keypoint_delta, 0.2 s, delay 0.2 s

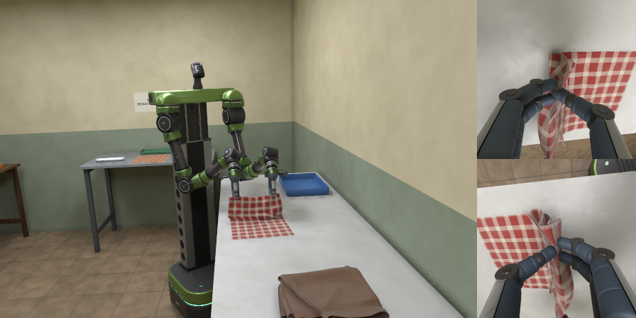R -38 591 1781, 3 99 -16, -6 16 98, 0, tips 0 -8 142, 12 9 145, -12 9 145. L 162 591 1788, 1 99 -17, 4 -17 -99, 0, tips 0 4 141, 12 -7 144, -12 -7 144. Base. Camera 709, -1 21 98, 100 4 0

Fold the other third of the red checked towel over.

R499457509501496489501498488t500520489i500483492m500481491 L501457508500496490500498489t500482489i500516492m500517491 B500500500
